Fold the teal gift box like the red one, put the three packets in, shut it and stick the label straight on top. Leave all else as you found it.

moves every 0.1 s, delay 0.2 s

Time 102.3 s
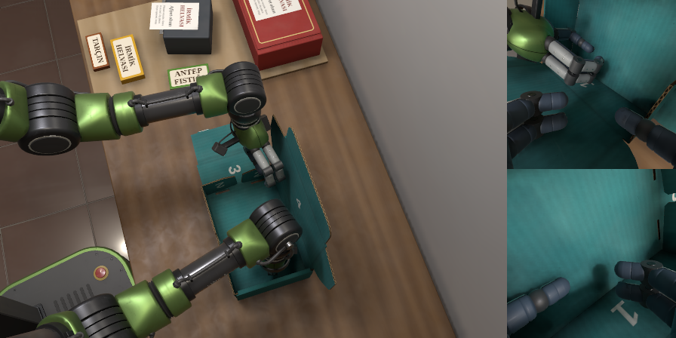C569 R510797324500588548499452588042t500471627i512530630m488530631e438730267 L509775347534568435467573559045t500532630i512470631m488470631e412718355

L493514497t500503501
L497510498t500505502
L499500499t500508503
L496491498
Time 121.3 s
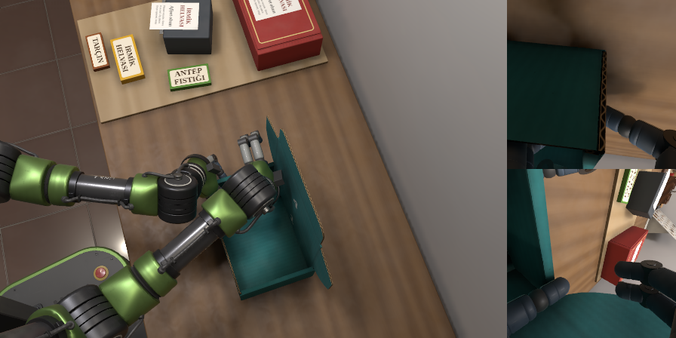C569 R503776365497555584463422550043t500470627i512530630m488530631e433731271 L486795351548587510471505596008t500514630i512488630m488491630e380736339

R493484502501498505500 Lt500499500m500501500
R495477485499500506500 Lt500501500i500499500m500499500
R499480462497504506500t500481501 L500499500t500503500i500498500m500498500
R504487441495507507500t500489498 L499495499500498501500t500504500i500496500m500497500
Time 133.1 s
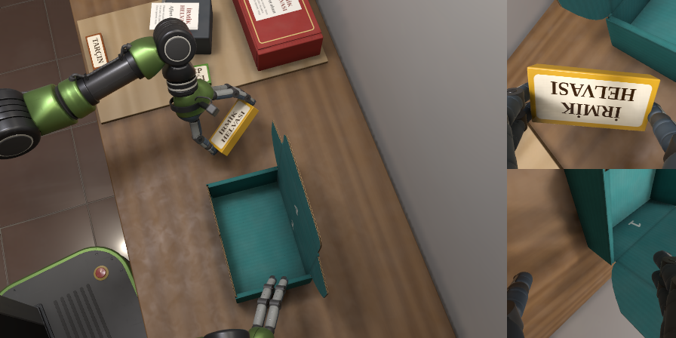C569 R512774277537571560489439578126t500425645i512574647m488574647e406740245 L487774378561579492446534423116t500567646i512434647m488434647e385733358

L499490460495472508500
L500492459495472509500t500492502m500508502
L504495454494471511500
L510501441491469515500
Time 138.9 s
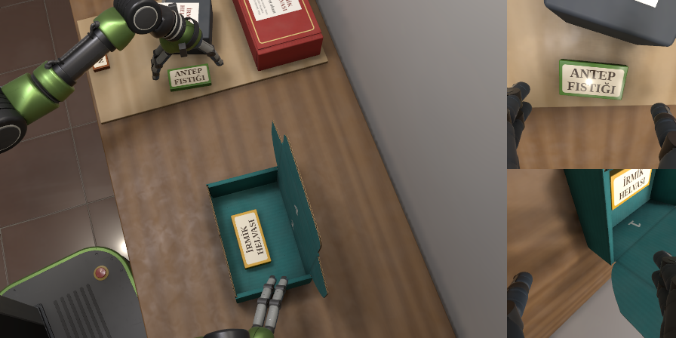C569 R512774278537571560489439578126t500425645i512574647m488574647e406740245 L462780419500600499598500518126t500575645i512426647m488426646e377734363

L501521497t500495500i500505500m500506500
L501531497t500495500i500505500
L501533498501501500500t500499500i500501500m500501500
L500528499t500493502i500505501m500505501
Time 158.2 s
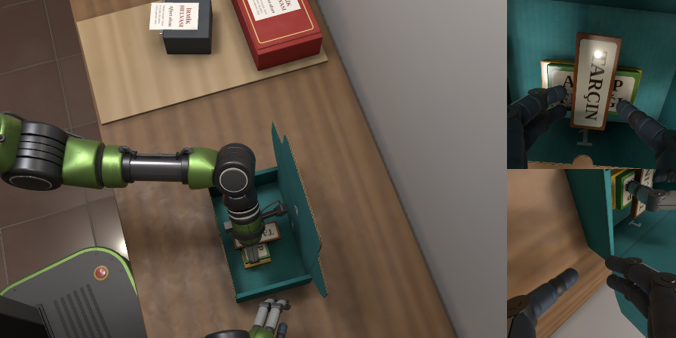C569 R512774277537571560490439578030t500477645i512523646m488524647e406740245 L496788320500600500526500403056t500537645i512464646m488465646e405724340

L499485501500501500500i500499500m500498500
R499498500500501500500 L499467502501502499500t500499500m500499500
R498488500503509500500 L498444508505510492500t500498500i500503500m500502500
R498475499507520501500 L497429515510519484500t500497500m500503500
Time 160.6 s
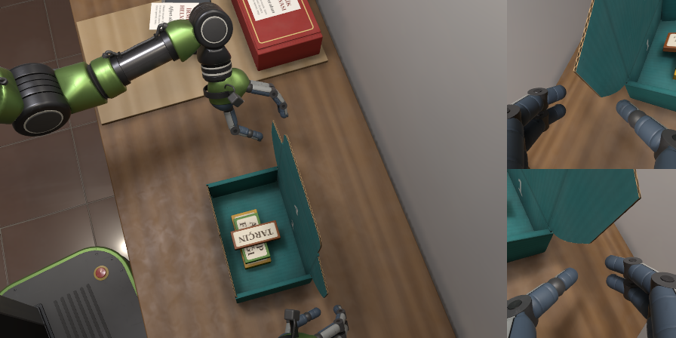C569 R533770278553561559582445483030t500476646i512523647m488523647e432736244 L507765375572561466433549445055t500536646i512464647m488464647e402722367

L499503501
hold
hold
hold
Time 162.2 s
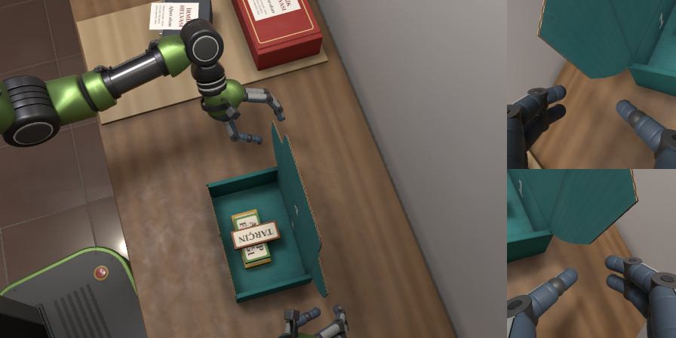C569 R533769278553561559582445483030t500476646i512523647m488523647e432735244 L507770376576561476438555444055t500536646i512465647m488464647e397726363

R499468500e501474500 L498468500e501473501
R499470500e501474500 L499470500e502473501
R499474500e501474500 L499474500e502473501
R499475500e500474500 L499475500e502473501
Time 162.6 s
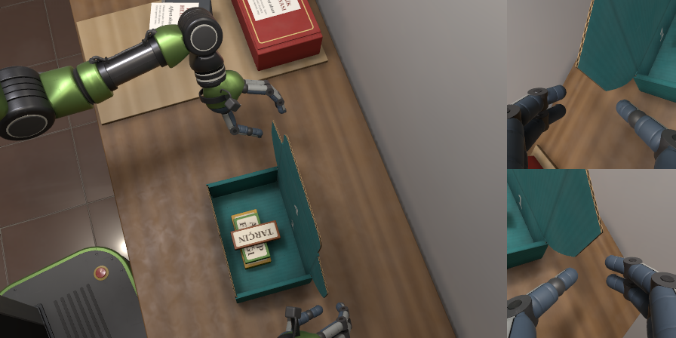C569 R533761278554561559581445483030t500476646i512523647m488523647e432727244 L507762376576561476438555444055t500536646i512465647m488464647e397718363

R499476500e500474500 L499476500e501473500
R499479500e500474500 L498480500e501473500
R498487500e500482500 L498487500e501481500
hold
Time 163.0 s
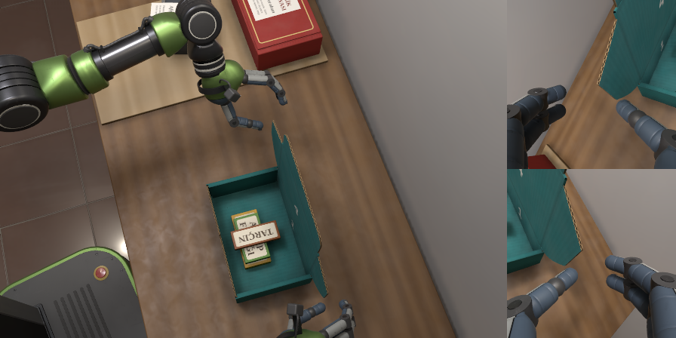C569 R534751278554561559581445483030t500476646i512523647m488523647e432718244 L507751376576561476438555444055t500536646i512465647m488464647e397708363

hold
hold
R498503508 L501503493t500497500i500503500m500503500
R496507515501500499500 L503507486t500489500i500511500m500511500
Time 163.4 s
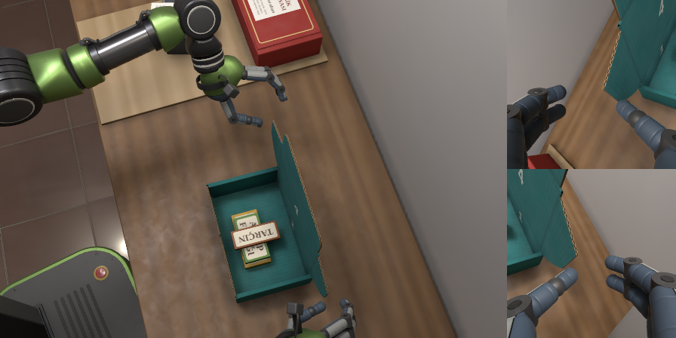C569 R533748278554561559582445483030t500476646i512523647m488523647e432713244 L507748376576561476438555444055t500536646i512465647m488464647e397704363

R493512522 L505511479t500496499i500503499m500504499
R493513524 L505512477t500486496i500511497m500511497
R493513523 L505512479t500495500i500505500m500506500
R494511519 L504510483500500499500m500504501
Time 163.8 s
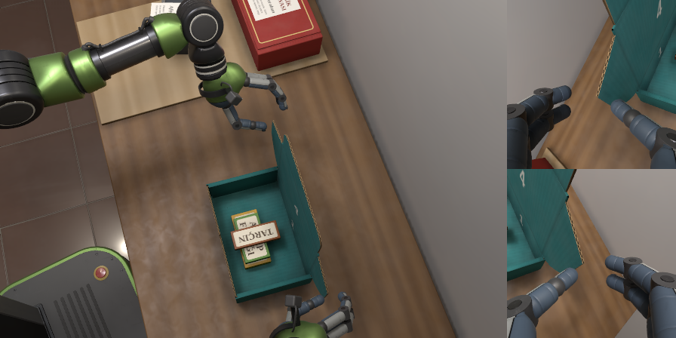C569 R533750282554560559581444483030t500476646i512523647m488523647e430714245 L508751373576561476438555444041t500529646i512471647m488471647e397704362

R495506512 L502506490t500500501i500500501m500500501
L500502495t500487496i500510498m500509498
Lt500501500i500502500m500501500
Lt500503501
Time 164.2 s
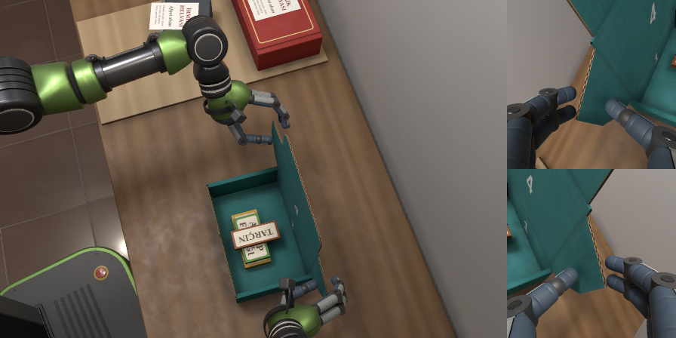C569 R531754289554560559581444482030t500476646i512523647m488523647e429714246 L510754367576561476438555444031t500524645i512475647m488476647e397705359

hold
Rt500505500i500496500m500496500 Lt500497500i500503500m500504500
Rt500506500i500495500m500495500 Lt500495500i500504500
Rt500506500i500495500m500495500 Li500505500m500505500
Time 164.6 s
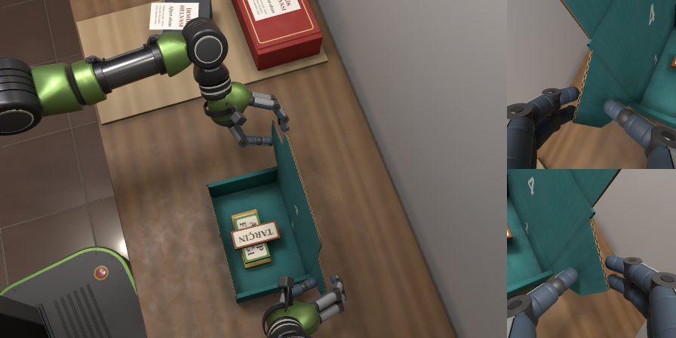C569 R531754290554560559581444482030t500476646i512523647m488523647e428714246 L510755366576560476439555444028t500523645i512478646m488478647e397705359

Rt500506500i500495500m500495500 Lt500496500i500504500m500505500
Rt500506500i500495500m500495500 Lt500496500i500504500m500505500
Rt500506500i500495500m500495500 Lt500496500i500504500m500505500
Rt500506500i500495500m500495500 Lt500496500i500504500m500505500
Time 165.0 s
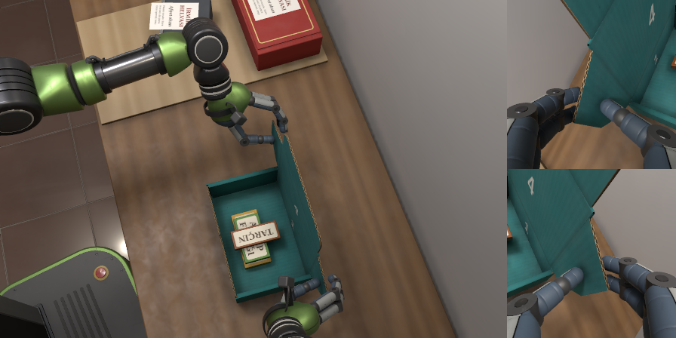C569 R531754290554560559581444482018t500483646i512518647m488518647e428714246 L510755366576560476439555444018t500518645i512483646m488483647e397705359

Rt500501500i500495500m500495500 Lt500496500i500504500m500505500
Ri500494500m500494500 Lt500496500i500505500m500505500
Rt500503499i500499499m500499499 Lt500496500i500505500m500505500
Rt500510496i500496498m500496498 Lt500501500i500502500m500500499
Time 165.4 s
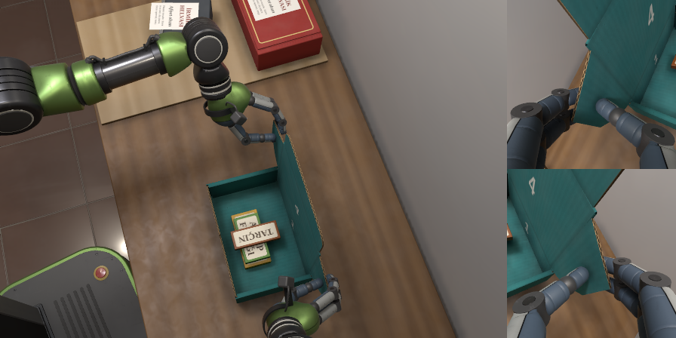C569 R531754289554560559581444482008t500488646i512513647m488513647e428714246 L510755366576560476439555444009t500514645i512487646m488488647e397705359

Rt500516493i500492496m500493496 Lt500495497i500504498m500505497
Rt500518492i500488495m500488495 Lt500488494i500508496m500509495
Rt500515493i500487495 Lt500484493i500511495m500513495
R498499499500501500500i500487494 L498499500500499501500
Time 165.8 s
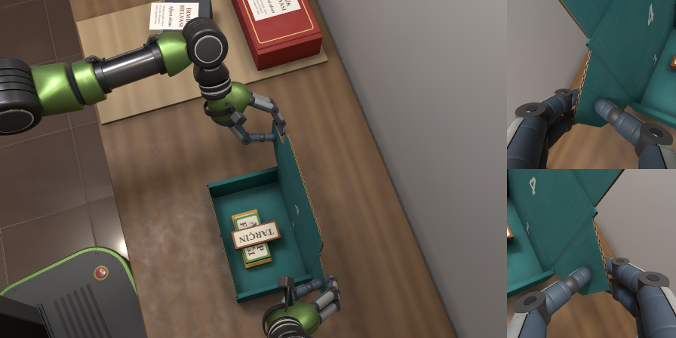C569 R531755290554560559581444483003t500491645i512511647m488511647e428714246 L510755366576560476438555444005t500512645i512490647m488490646e397705359

R495499499499507504500m500488495 L494499498499493504500
R490499499498514509500 L491498496497486508500
R485499500499522514500i500488495 L487498493493477513500
R482498502501529518500 L485497490490471515500m500512495
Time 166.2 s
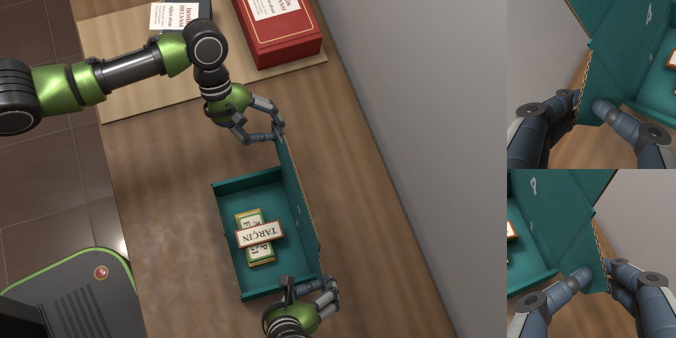C569 R530755289554561558582445481001t500493645i512510646m488510646e428715246 L510755366575562477439554442001t500509644i512491646m488492646e397705359

R480498504504533521500 L485498486486467516500
R480498507506535522500i500491497m500487494 L487497483484465515500i500507497m500514494
R480499511510536521500 L489498481481464513500
R482499514513536519500 L492498479479464509500
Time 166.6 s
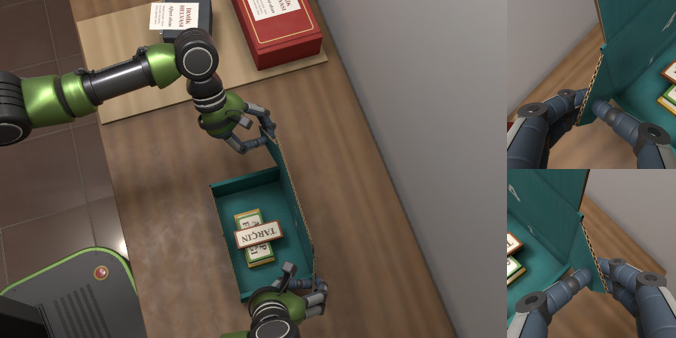C569 R525754289556574538580465451000t500493644i512508645m488511647e423716247 L505755363567574495456535417000t500508644i512494645m488491647e393708355

R483500516517536516500 L493500479477464504500
R483500516520535512500 L494500478476465499500
R482503516523533505500 L493502478478467493500
R480505514524530498500 L491504478480471487500
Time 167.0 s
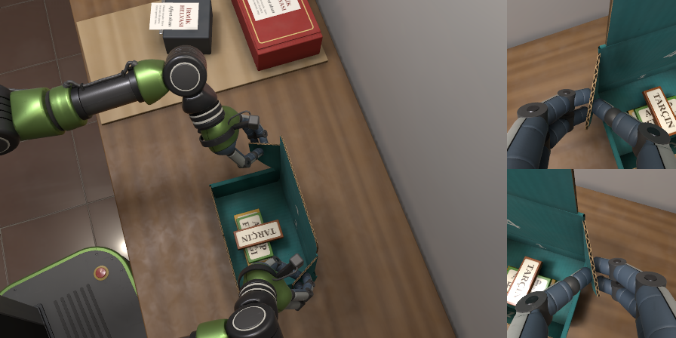C569 R519755294553581526555491417000t500493644i512508645m488509645e416717247 L502755356559581504494509401000t500508644i512493645m488493646e387711351

R478509509522522490500 L486508481487478480500
R476512503518514483500i500491496m500491497 L482511486493486476500m500510495
R476516498513506478500 L478515490500493474500
R476519496510502475500 L478518493504498473500
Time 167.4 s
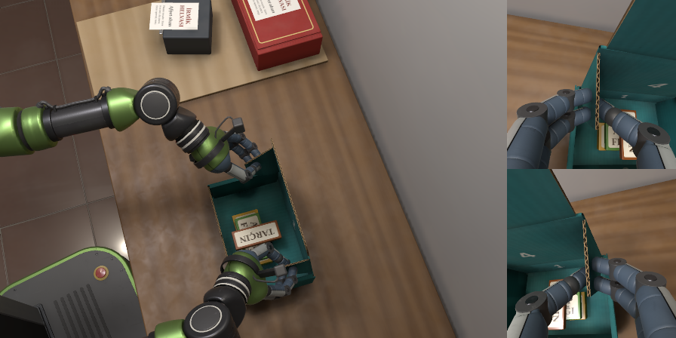C569 R513756298564572528526515404000t500493645i512508645m488508644e401718244 L499757349569572508526486404000t500509644i512493645m488494645e373715346

R478522494508501474500 L478521494507499473500
R479525494507500473500 L479524495507500473500
R481527494507500473500 L481526495508500473500
R482528495507500472500 L482528496508500472500
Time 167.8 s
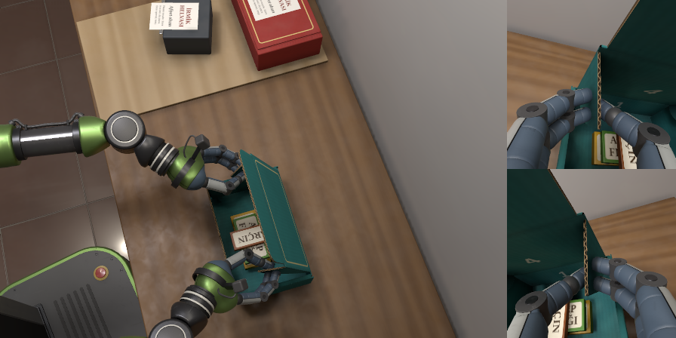C569 R506762297582547533527519406000t500493645i512508645m488508644e386716240 L492762347587547513524481405000t500509644i512493645m488494645e358718343

R485529495507501473500 L485529497508500473500t500487493m500509497
R488528496506501474500 L488527498507499474500
R492522496505501479500 L491522499506499479500
R495516497504501484500 L494516500505499484500
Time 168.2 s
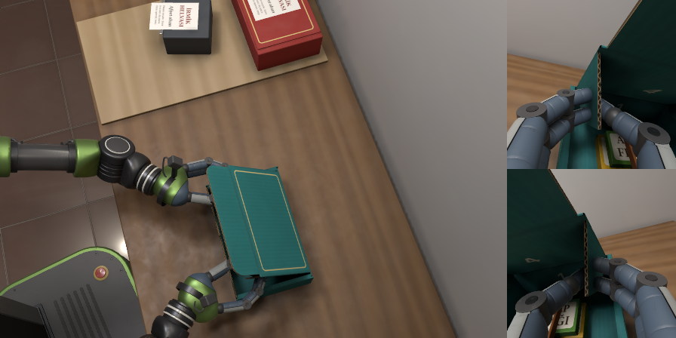C569 R500771296592516536533518407000t500493645i512508645m488507645e385716239 L487771345598516514517483403000t500509644i512493645m488494645e357718343

R497508498502500490500 L496508501
hold
R498500500500500498500 L498500500501500498500
hold
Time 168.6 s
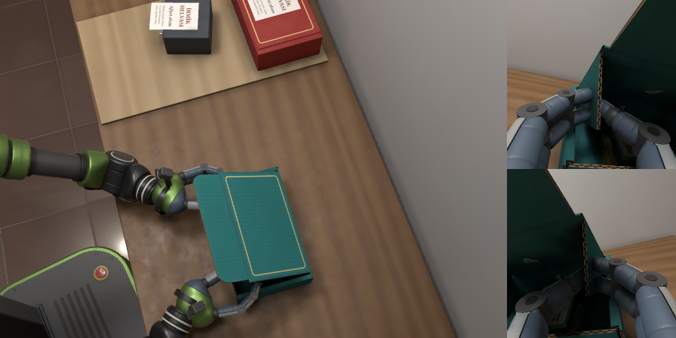C569 R499776295593498536535516408000t500493645i512508645m488508645e395718242 L485776345599499516515484402000t500509644i512493645m488494645e368717345

hold
hold
Lt500490495i500505498m500507497
Lt500496498i500502499m500503499
Lt500501500i500499500m500499500
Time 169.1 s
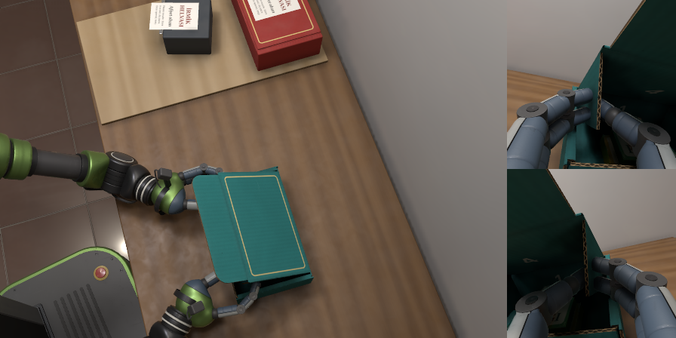C569 R499776295594498535535515408000t500493645i512508645m488508645e395718242 L485776345599498516515485402000t500509644i512493645m488494645e369716345

Lt500502500i500498500m500498500
Rt500514493m500493498 Lt500503500i500497500m500497500
Lt500504500i500496500m500496500
Lt500508501i500490501m500489501
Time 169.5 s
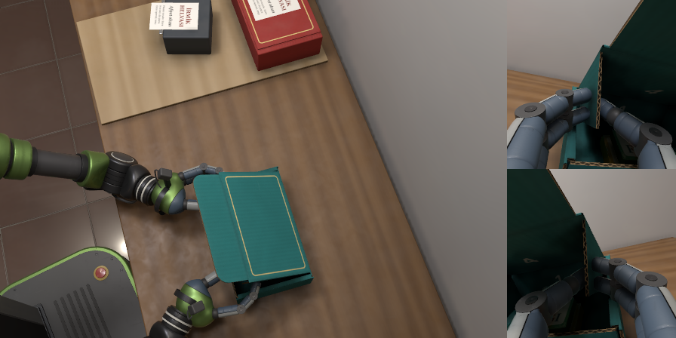C569 R499776295594498535535515408000t500493645i512508645m488508645e395718242 L485776345599498516515485402003t500511645i512491645m488491645e369716345

Lt500508501m500488501
Lm500489500
Li500497501m500493500
Lm500499500
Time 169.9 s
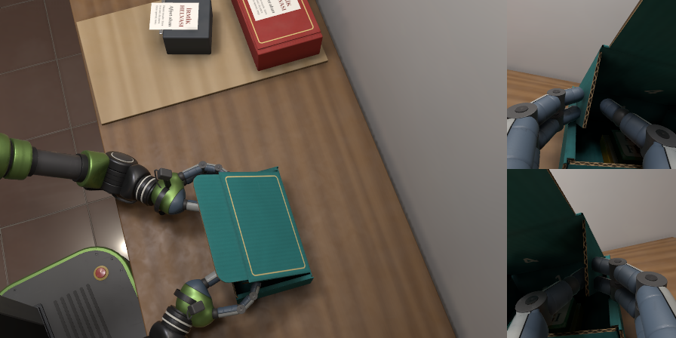C569 R499776295594498535535515408000t500493645i512508645m488508645e395718242 L485776345599498516515485402021t500519646i512482646m488480646e370716345

L495499500m500503501
L490500499m500504500
L482500497m500503500
L475499496501500500500
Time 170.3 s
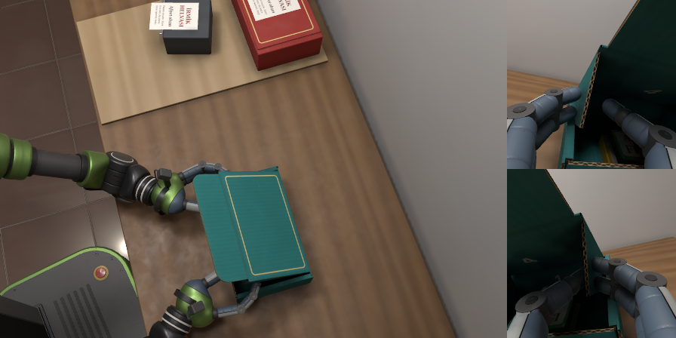C569 R499776295594498535535515408000t500493645i512508645m488508645e395718242 L485776345599498516515485402025t500521646i512480647m488478647e369716345

L466494495504502501500
L460488494509505502500
L460477487517510503500
L465468479525514505500
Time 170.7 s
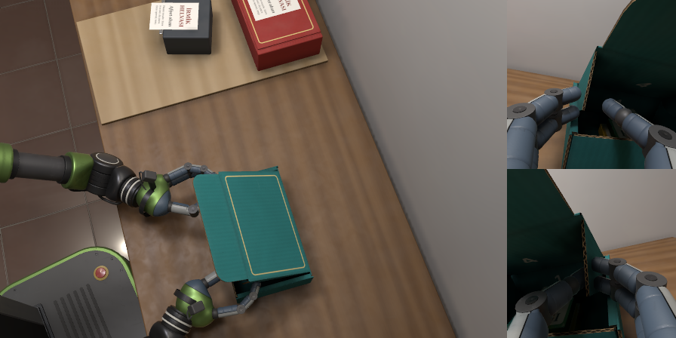C569 R499776295594498535535515408000t500493645i512508645m488508645e395718242 L476775344599498514514487402024t500521646i512480647m488480647e360718344

L472462473531518507500
L477461470534521510500
L485464471535521513500
L491468474536520517500
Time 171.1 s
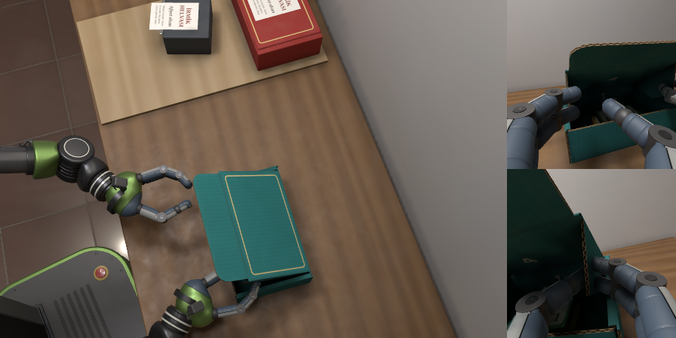C569 R499776295594498535535515408000t500493645i512508645m488508645e395718242 L464765336600503497496517402024t500521646i512480647m488480647e338717339

L498472476537517519500
L503476478538514520500
L508479479539510519500
L512482480541506518500
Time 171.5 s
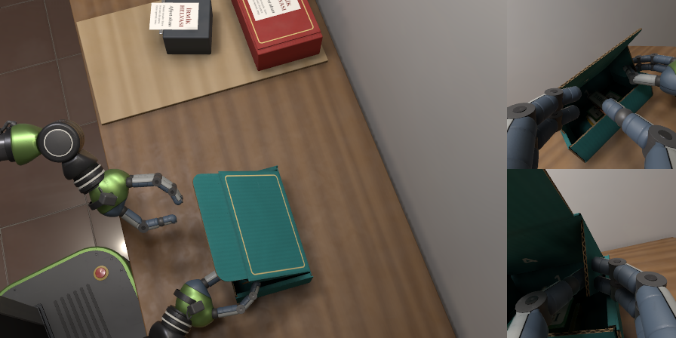C569 R499776295594498535535515408000t500493645i512508645m488508645e396718242 L461754325594528480467553422024t500521646i512480647m488480647e330715339

L515486480542502515500
L517489481542498512500
L517491481540495509500
L516494483536493507500
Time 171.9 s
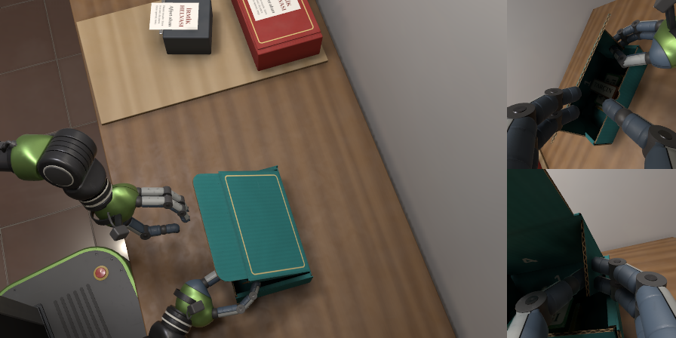C569 R499776295594498535535515408000t500493645i512508645m488508645e395718242 L464750319585552490450572452024t500521646i512480647m488480647e341717344

L517501490524495504500
L519508499512497502500
L518512505
L516511506
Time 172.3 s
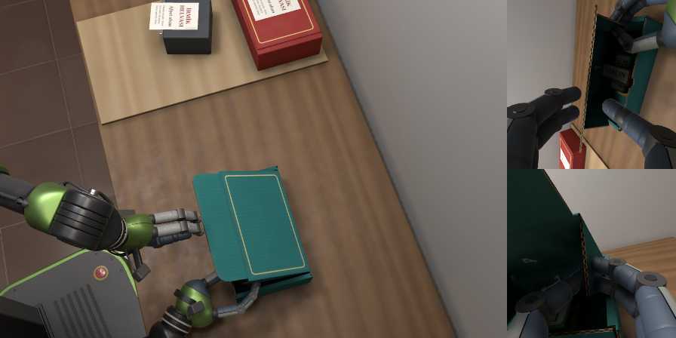C569 R499776295594498535535515408000t500493645i512507645m488508645e395718242 L470748314579558520445582482024t500521646i512480647m488480647e358718340

L512509505
L508506503
L504503501
hold
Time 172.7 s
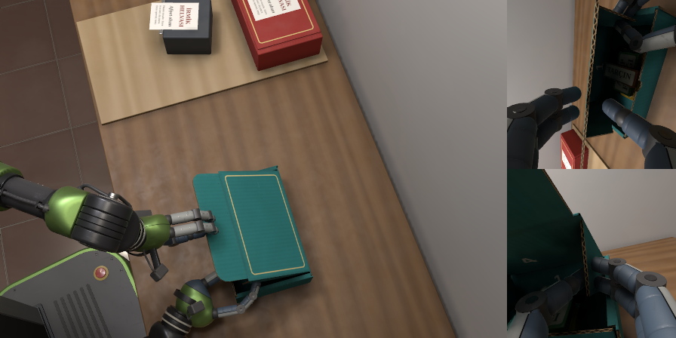C569 R499776295594498535535515408000t500493645i512507645m488508645e395718242 L477752316579557522445582484024t500521646i512480647m488480647e363717338

L499500500
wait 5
L499500501
hold
Rt500515492i500492497m500493498
hold
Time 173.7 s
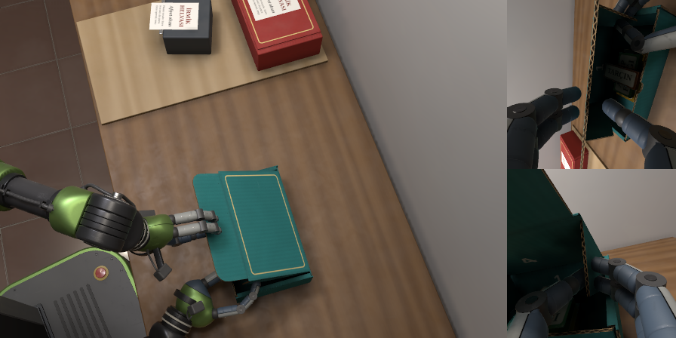C569 R499776295594498535535515408000t500493645i512507645m488508645e395718242 L478753316579557522445582484024t500521646i512480647m488480647e364717338

L498499500
Lt500495500i500504500m500504500
Lt500494500i500505500m500505500
Lt500494500i500505500m500505500
Lt500494500i500505500m500505500
Lt500494500i500505500m500505500
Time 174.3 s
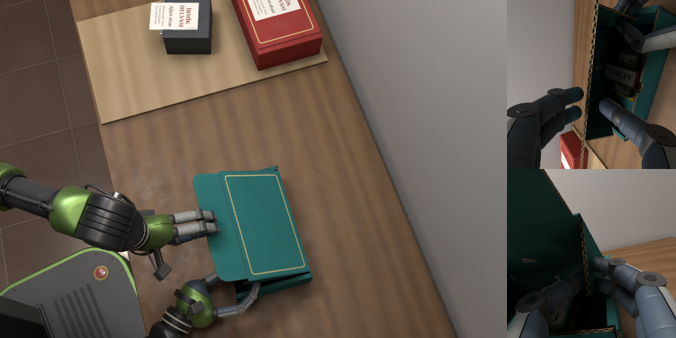C569 R499776295594498535535515408000t500493645i512508645m488508645e395718242 L478753316579558522445582484017t500517646i512483647m488483647e364717338

Lt500494500i500505500m500505500
R499499500 Lt500494500i500501500m500505500
Lt500495500m500505500
L498500500501500499500t500498499i500503499m500502499
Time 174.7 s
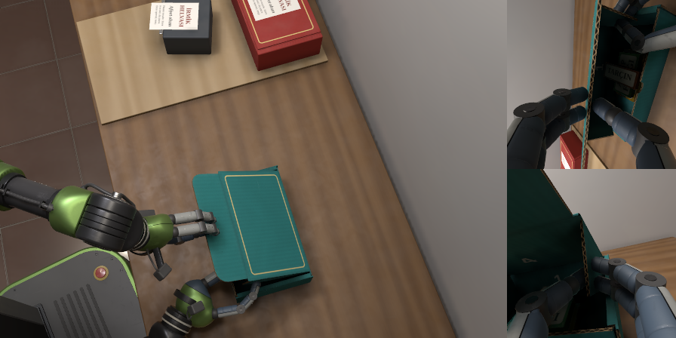C569 R499776295594498535535515408000t500493645i512508645m488508645e395718242 L478753316579557522445582484004t500509646i512488647m488488647e364717338

L497501500503500492500t500496497i500506498m500504498
L496504500505500484500t500493496i500508497m500506497
L494510500507500475500t500493496
L492516499509500470500m500507497
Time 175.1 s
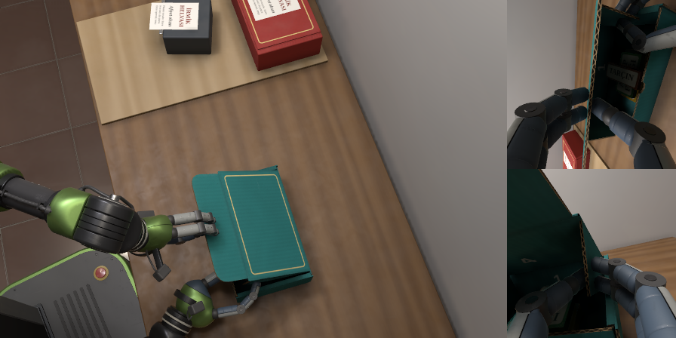C569 R499776295594498535535515408000t500493645i512507645m488508645e395718242 L478753316581553523449585486000t500506645i512490647m488490647e363717338

L492520499509501468500
L494521499509501470500
L497521499507501474500t500495498i500508497
L499521499506501478500
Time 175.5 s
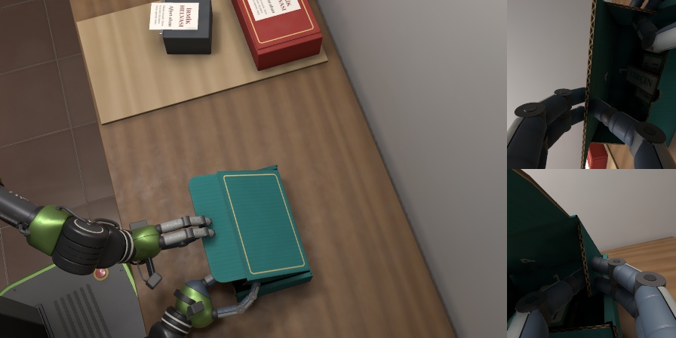C569 R499776295594498535535515408000t500493645i512507645m488509645e395718242 L476757316594520527481598495000t500505644i512489647m488490646e353718342

L501520499505501482500
L502517500504501486500
L502513500502501490500
L501509500501501494500
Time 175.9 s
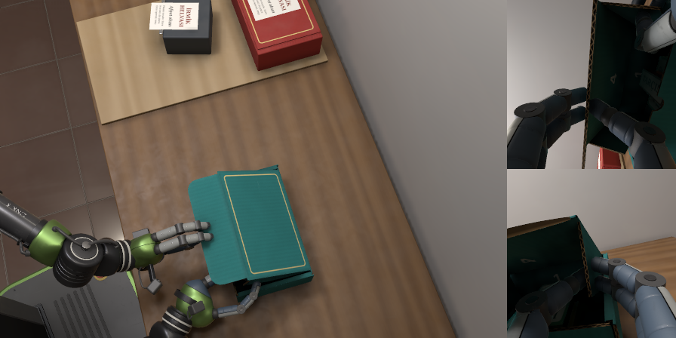C569 R499776295594498535535515408000t500493645i512507645m488509646e396718242 L476763316596492527507600503000t500505644i512489647m488489646e352718342

hold
hold
hold
hold
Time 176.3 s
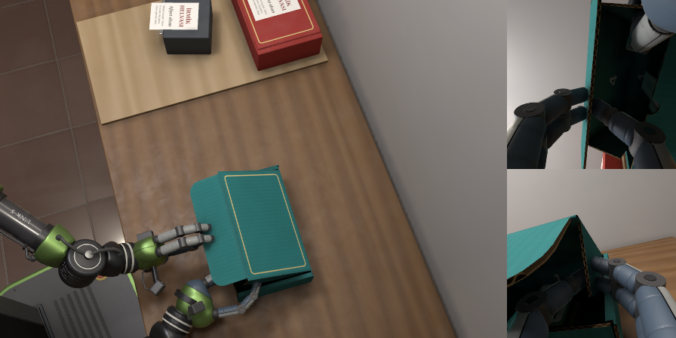C569 R499776295594498535535515408000t500493645i512507645m488509646e396718242 L477766316595485526515599504000t500505644i512489647m488489646e355718340

Rt500508496i500496498m500496498
Rt500501500i500499500m500499500
Rt500498500i500501500m500501500
Rt500497500i500502500m500502500
Rt500496500i500503500m500503500
Rt500491500i500508500m500508500 L500500500
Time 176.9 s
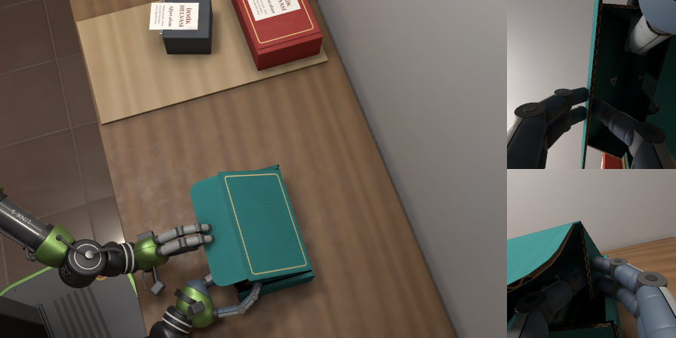C569 R499776295594498535535515408002t500491645i512509646m488511646e396718242 L477766316595485526515599504000t500505644i512490646m488490646e355718340

Rt500483500i500519500m500518500
Rt500477500i500524500m500526499
Rt500473500i500527500m500528499
Rt500472500i500527500m500526500 Lt500496498i500508497m500508497
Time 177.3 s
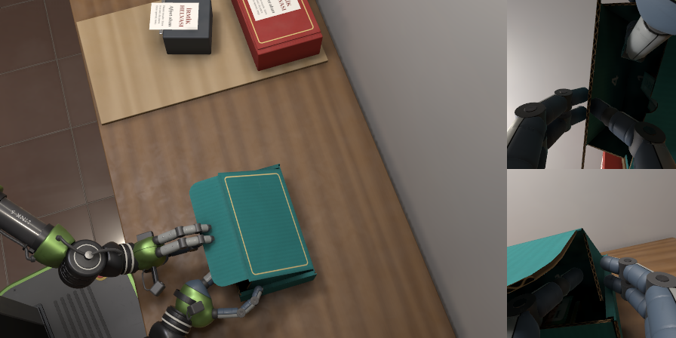C569 R499776295593497535535515408020t500482645i512518646m488520646e396718242 L477766316595485526515599504000t500505644i512490646m488490646e355718340

Rt500475500i500524500m500522500
Rm500512500
hold
hold
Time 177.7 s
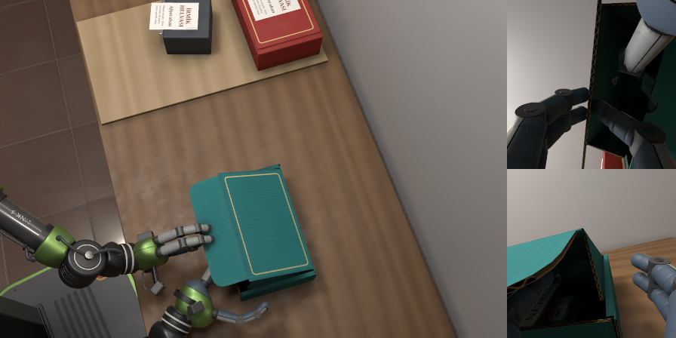C569 R499776295593498535535515408092t500446646i512553647m488555647e396718242 L477766316595485526514599504000t500506644i512490646m488490646e355718340

R497500499 L500497502500499502500
R494500498 L500492503499499505500
R488500496 L500489503498499507500
R481500493 L500489502498500508500
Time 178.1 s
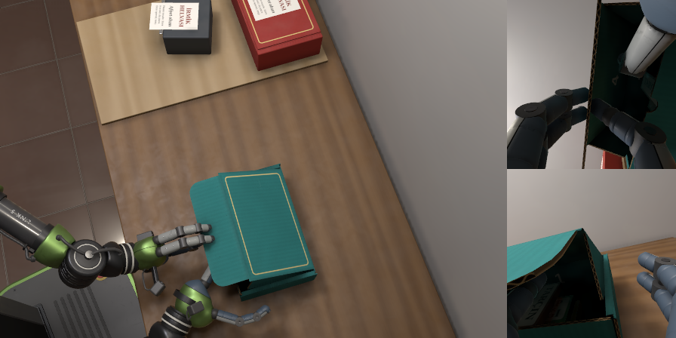C569 R498776295593498535535515408099t500441645i512558647m488558646e395718242 L477765316595486527513599504000t500506644i512490646m488490646e355718340

R474499487497499496500 L500489501498500507500
R471496479491498490500 L500490501498500506500
R473495477483497481500 L500492501498500504500
R479492480476496473500
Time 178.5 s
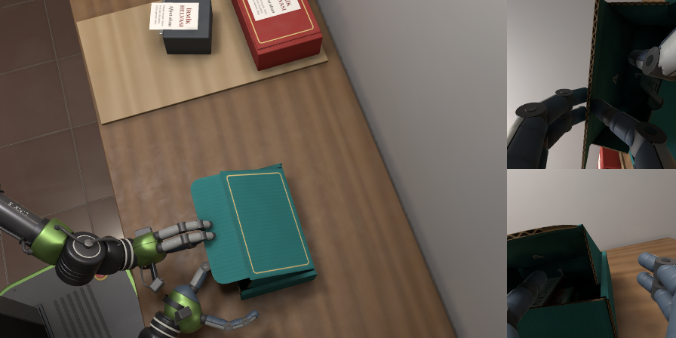C569 R492776291593496536536513408099t500441645i512558647m488558646e391717241 L477762316596496527504600502000t500506644i512491646m488491646e353718342

R485492485472496467500 L499498500500500501500
R489491487471496465500
R492490486471498463500
R494488485471499463500
